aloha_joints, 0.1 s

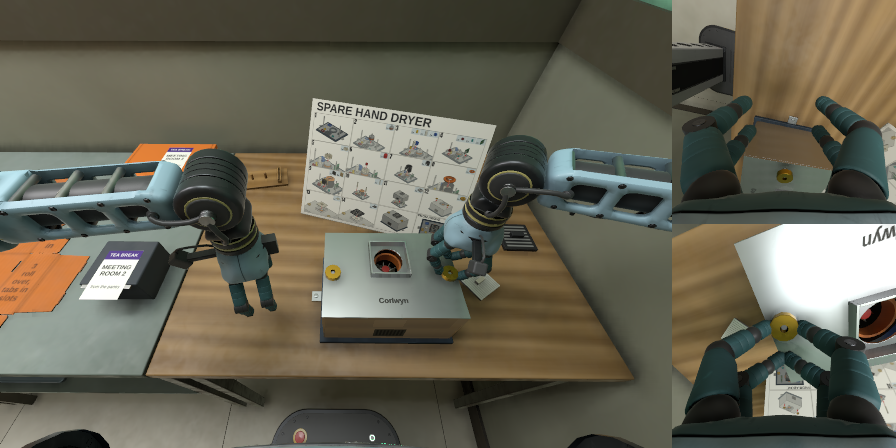R joints 111 61 -114 125 -84 79 167, 389 -213 960, 0 1 -100, 28 96 1, 21, tips 19 -18 130, 19 19 131, -19 5 126, -19 -4 126. L joints 92 51 -91 133 -88 90 96, 335 136 973, -1 1 -100, 97 25 -1, 65, tips 19 41 132, 19 -41 131, -19 -41 131, -19 41 131. Torso joints 698. Base. Camera 129 2 1393, 63 0 -77, 1 -100 0
[1.612, 0.888, -1.582, 2.320, -1.532, 1.576, 1.679, 0.58, 0.019, 0.041, 0.132, 0.019, -0.041, 0.131, -0.019, -0.041, 0.131, -0.019, 0.041, 0.131, 1.943, 1.073, -1.996, 2.183, -1.474, 1.386, 2.919, 0.18, 0.019, -0.018, 0.130, 0.019, 0.019, 0.131, -0.019, 0.005, 0.126, -0.019, -0.004, 0.126, 0.698, 0.000, 0.000, 0.000]

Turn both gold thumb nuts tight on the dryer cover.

[1.628, 0.608, -1.562, 2.110, -1.509, 1.586, 2.225, 0.42, 0.019, 0.032, 0.132, 0.019, -0.032, 0.131, -0.019, -0.032, 0.131, -0.019, 0.033, 0.131, 1.942, 1.074, -1.996, 2.181, -1.475, 1.386, 2.913, 0.05, 0.019, 0.011, 0.115, 0.019, -0.025, 0.100, -0.019, -0.023, 0.105, -0.019, 0.023, 0.106, 0.698, 0.000, 0.000, 0.000]
